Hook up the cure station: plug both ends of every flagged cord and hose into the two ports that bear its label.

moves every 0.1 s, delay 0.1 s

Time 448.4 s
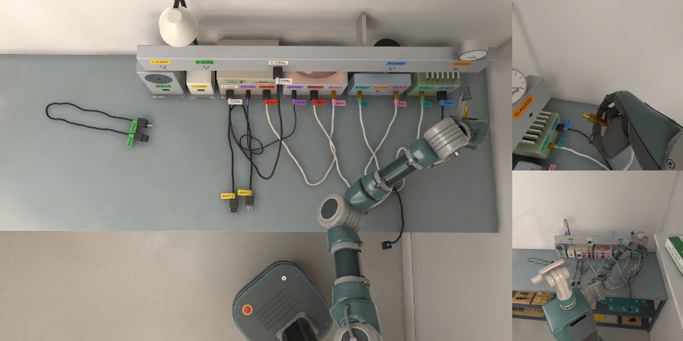C582 R640759319508588546599498485001t519537605i521561607m506545563r490544555l478542551e559764251

R503514539491486498500
R502514542493489498500
R501512538496493498500
R500507529
R499502515
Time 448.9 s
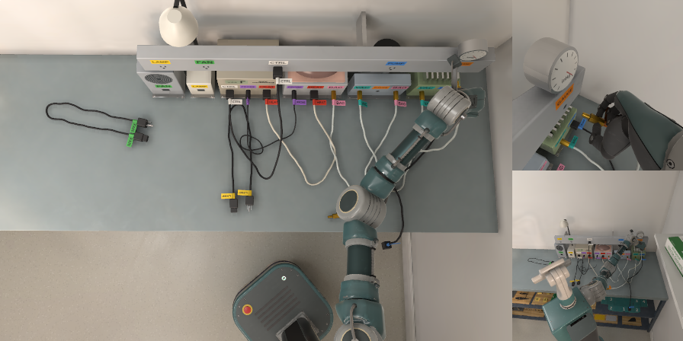C582 R642768339503594534600496504001t519537605i521561607m506545563r490544555l478542551e570755256

R499499503500500500500
Rt503514493i500485492
Rt503509496i500489495m500501499
Rt502506498i497492496l501501499
Rt503507497
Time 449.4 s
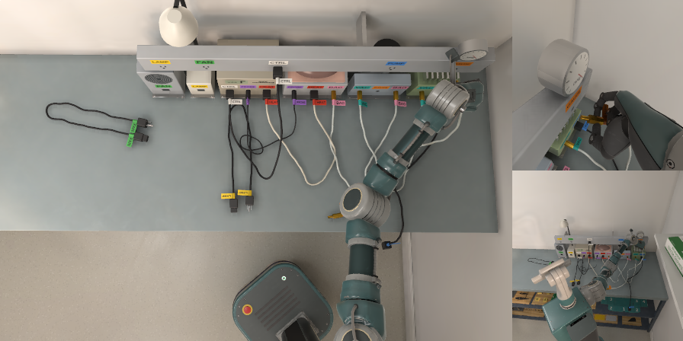C582 R642768341503594534600495504001t519536606i524561608m506545563r490544555l478542551e571752257

R499498499l501500500
R499497499i500493497
hold
hold
hold
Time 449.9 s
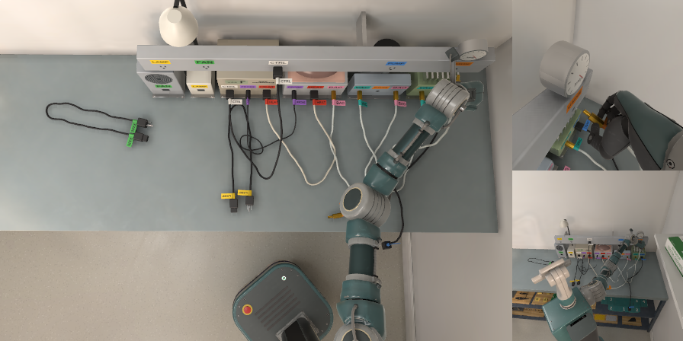C582 R642768342503594534600495504003t521535606i518561608m506546562r490544555l478542551e571752257

R499503505
R498507510
R499506507500500501500
hold
R500498497501500500500t499508496
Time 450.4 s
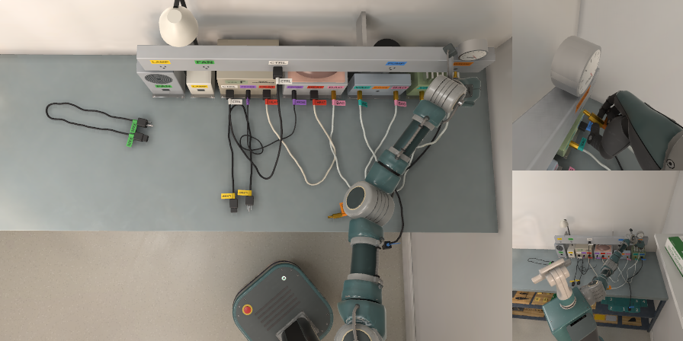C582 R641770345502594534600496504003t521535606i518561608m506546562r490544555l478542551e573749257

R499498497
hold
hold
hold
R501499499
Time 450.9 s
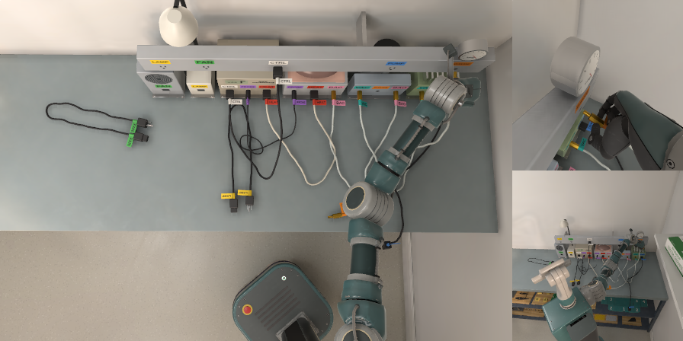C582 R641770345502594534600496505003t520536606i518561608m506546562r490544555l478542551e573750257

R501499501500500501500
R501499501
R500499501
hold
R499498500
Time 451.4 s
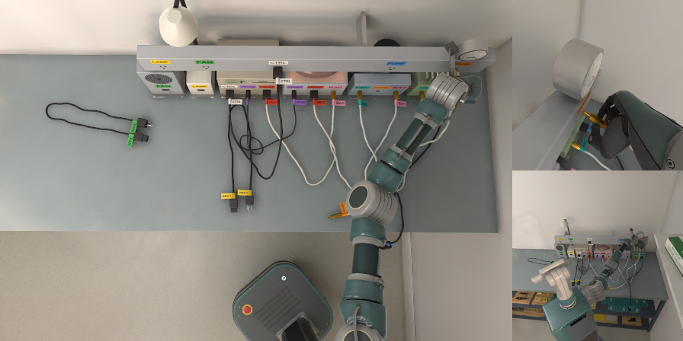C582 R642770347501594534600497504003t520536606i518561608m506546562r490544555l478542551e574748258

R499497501499500500500
R500497501
R500498499499499500500
hold
R500499497500500500500
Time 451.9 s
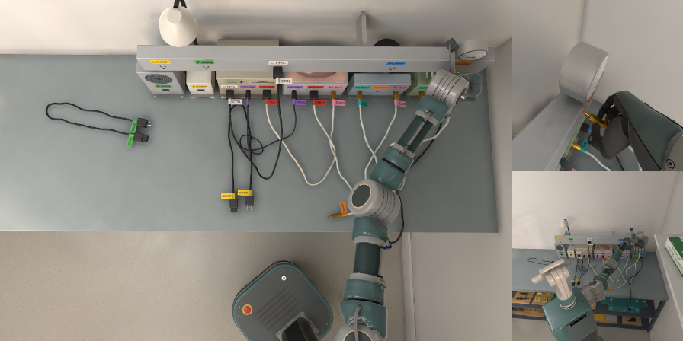C582 R642770348501595533600497505003t520536606i518561608m506546562r490544555l478542551e575745258

hold
hold
hold
hold
R499497499498500500500
R500495499496499500500
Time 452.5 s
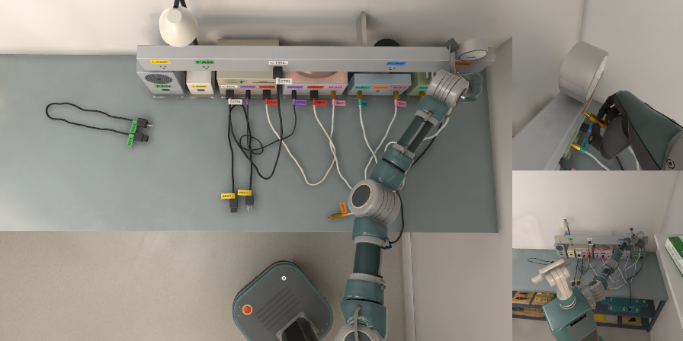C582 R642770348501595532600497505003t520536606i518561608m506546562r490544555l478542551e576744259

R500494499495499500500
R500495499496499500500t500509495i502491495m500499501
R499497500498499500500t501511494i502490494
R499498501t501513493i502488493
R498498502t502514492i503487492
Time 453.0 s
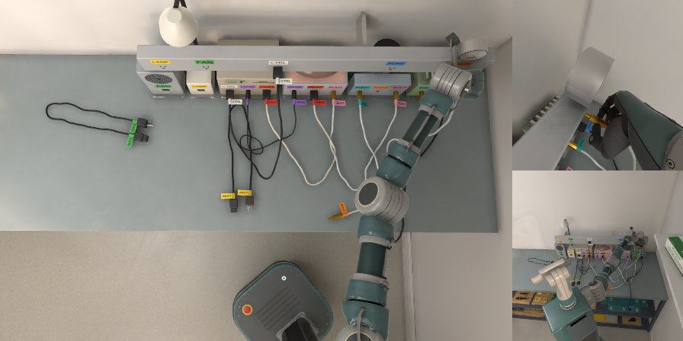C582 R642768348501597526600497507002t518536606i518561608m506545563r490544555l478542551e578739260

R497498503t502516491i503485492
R497499503t503516490i503484491
R496500503t503516491
R496500503
hold
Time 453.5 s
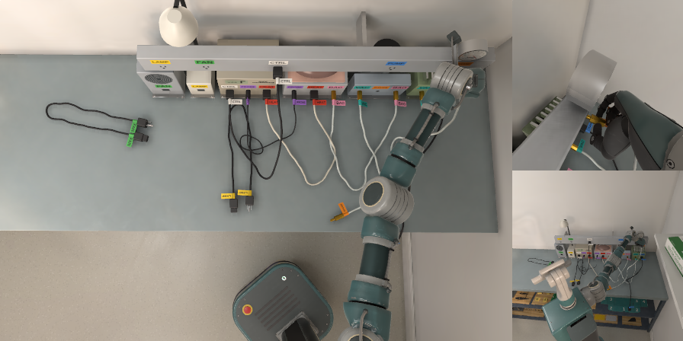C582 R643768349501597526600497506001t517537605i521561607m506545563r490544555l478542551e580737260

hold
hold
R498499499
R498499498t503512493i500486492
R498499498t501504498i500495498
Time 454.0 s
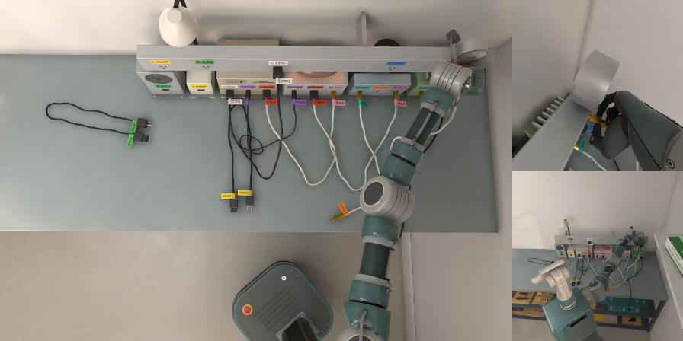C582 R642768349501597526600497506001t518537606i521561607m506545563r490544555l478542551e580736260

R498499498t500499500i501500500
Rt500499500i502501500
Rt500499500i501502500
Rt500498500i500502500
Rt500494501i500505500m500500502r500499501l500499501
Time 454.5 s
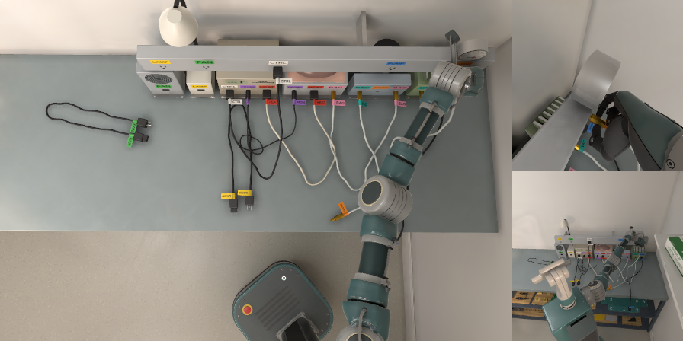C582 R642768350501597526600497507004t517534606i521563608m506545563r490544555l478542551e579737260

Rt499491501i497508500m500499506r500496503l501497503
Ri497505500m500500506r500499505l500499504
Rm500500506r500498505l500499503
R499499497500500498500i498499500m500500505r500499506l500500506
R499499496502499493500m500499505r500499505
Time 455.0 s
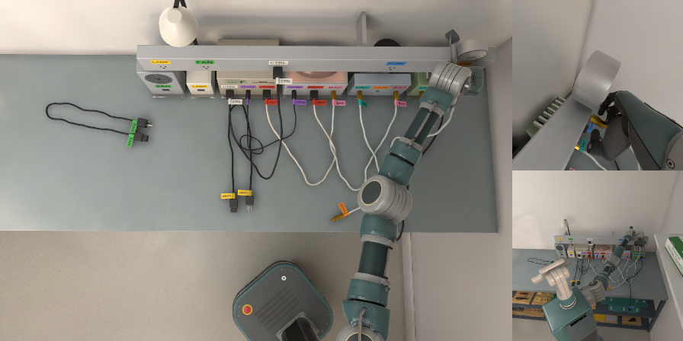C582 R642768350501597526600497507017t517525607i518570608m506544569r490541560l478540554e579737260

R499499496504497487500r500500504
R499499496505496483500
R500499496505496482500
R500500496505496483500t500499499r500500501
R500500496506496483500
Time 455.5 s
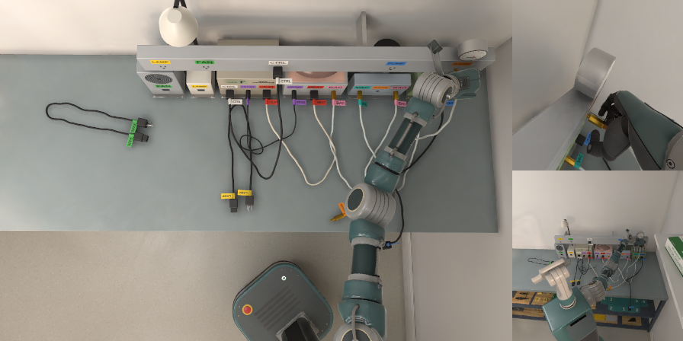C582 R643768349521592533596474511016t516525607i517569608m506543574r490540565l478539559e574752256

R500499493506496483500
R499499490506496483500t501503500i501497500
R500499488505496484500t500502500i500497499
R500500488504496486500t501507498i501492497m500500498r500500498l501500499
R500499492503497492500t500499500i500499499m500501500r499500500l501500501
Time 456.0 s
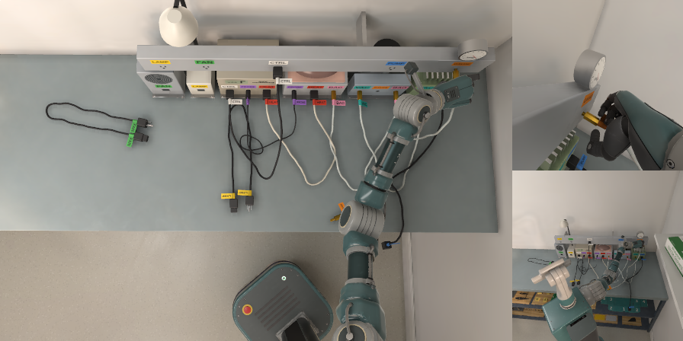C582 R643768347545578544582445514014t517526606i517567608m506543574r490540566l478539559e573770246

Rt501504499i501495498m500500499r500500499l500500499
Rt500499501i499503501m500500501r500500501l500500501
Rm500500501
hold
R499501498i500501501
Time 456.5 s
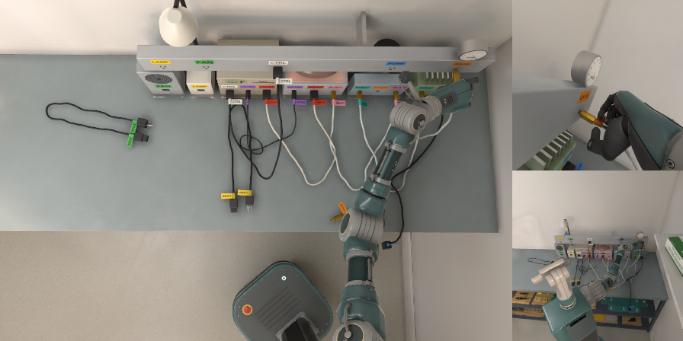C582 R644768345549573547577439515011t517528606i517566607m506543574r490540566l479539559e574774242

R498502498501500500500t500502500i500498500
Rt500505500i500495500
hold
R499499499i500501500
hold
